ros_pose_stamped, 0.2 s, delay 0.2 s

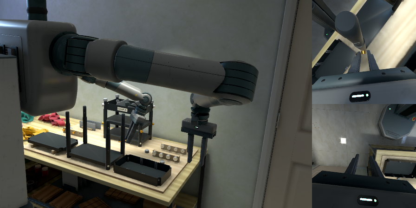R 467 -417 1016, 0 0 -100, -16 99 0, 40. L 603 113 905, -33 19 -92, 51 86 0, 25. Base. Camera -410 -917 1511, 75 61 -26, 64 -76 5
right_pose: {position: {x: 0.4674, y: -0.4165, z: 1.0160}, orientation: {x: -0.083, y: 0.997, z: 0.000, w: 0.001}}
right_gripper: {position: 0.0402}
left_pose: {position: {x: 0.6026, y: 0.1126, z: 0.9053}, orientation: {x: -0.261, y: -0.946, z: -0.051, w: 0.187}}
left_gripper: {position: 0.0250}
base: {forward: 0.0000, left: 0.0000, turn_left: 0.000}

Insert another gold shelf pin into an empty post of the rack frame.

right_pose: {position: {x: 0.4675, y: -0.4168, z: 1.0159}, orientation: {x: -0.083, y: 0.997, z: 0.000, w: 0.001}}
left_pose: {position: {x: 0.6263, y: 0.1352, z: 0.9283}, orientation: {x: -0.235, y: -0.957, z: -0.060, w: 0.158}}
